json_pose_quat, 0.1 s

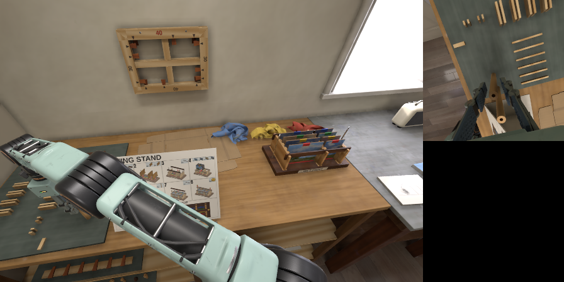R 423 571 123, 0 0 -100, 100 0 0, 38. Base. Camera 3 123 746, 74 -11 -67, -15 -99 0
{"arm": {"position": [0.423, 0.571, 0.123], "rotation": [0.001, -0.708, -0.707, 0.000], "gripper": 0.038}, "base": [0.000, 0.000, 0.000]}

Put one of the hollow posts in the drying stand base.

{"arm": {"position": [0.423, 0.571, 0.101], "rotation": [0.001, -0.708, -0.707, -0.002]}}
